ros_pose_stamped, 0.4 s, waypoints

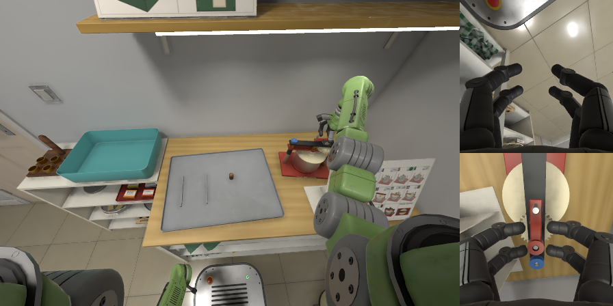R 612 -496 1077, 0 -1 -100, 99 -15 0, 26, tips 18 -21 130, 18 21 130, -18 21 130, -18 -21 130. L 130 255 546, -10 24 -97, -83 51 21, 40, tips 18 28 147, 18 -28 147, -18 -28 147, -18 28 147. Base. Camera 110 -5 1623, 64 -4 -77, -7 -100 0
right_pose: {position: {x: 0.6124, y: -0.4955, z: 1.0769}, orientation: {x: 0.757, y: 0.653, z: -0.003, w: 0.001}}
right_gripper: {position: 0.0258}
right_thumb: {thumb_x: 0.0183, thumb_y: -0.0207, thumb_z: 0.1302}
right_index: {index_x: 0.0184, index_y: 0.0211, index_z: 0.1304}
right_middle: {middle_x: -0.0184, middle_y: 0.0206, middle_z: 0.1301}
right_ring: {ring_x: -0.0184, ring_y: -0.0207, ring_z: 0.1302}
left_pose: {position: {x: 0.1301, y: 0.2554, z: 0.5458}, orientation: {x: -0.478, y: 0.869, z: 0.129, w: 0.016}}
left_gripper: {position: 0.0399}
left_thumb: {thumb_x: 0.0184, thumb_y: 0.0281, thumb_z: 0.1467}
left_index: {index_x: 0.0184, index_y: -0.0278, index_z: 0.1465}
left_middle: {middle_x: -0.0184, middle_y: -0.0278, middle_z: 0.1465}
left_ring: {ring_x: -0.0184, ring_y: 0.0277, ring_z: 0.1465}
base: {forward: 0.0000, left: 0.0000, turn_left: 0.000}

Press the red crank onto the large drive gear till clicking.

right_pose: {position: {x: 0.6065, y: -0.5294, z: 1.0862}, orientation: {x: 0.758, y: 0.652, z: -0.002, w: 0.000}}
right_thumb: {thumb_x: 0.0183, thumb_y: -0.0208, thumb_z: 0.1298}
right_index: {index_x: 0.0184, index_y: 0.0212, index_z: 0.1303}
right_middle: {middle_x: -0.0184, middle_y: 0.0206, middle_z: 0.1299}
right_ring: {ring_x: -0.0184, ring_y: -0.0207, ring_z: 0.1300}
left_pose: {position: {x: 0.1299, y: 0.2545, z: 0.5463}, orientation: {x: -0.478, y: 0.869, z: 0.129, w: 0.016}}
left_gripper: {position: 0.0396}
left_index: {index_x: 0.0184, index_y: -0.0276, index_z: 0.1467}
left_middle: {middle_x: -0.0184, middle_y: -0.0276, middle_z: 0.1467}
left_ring: {ring_x: -0.0184, ring_y: 0.0283, ring_z: 0.1467}
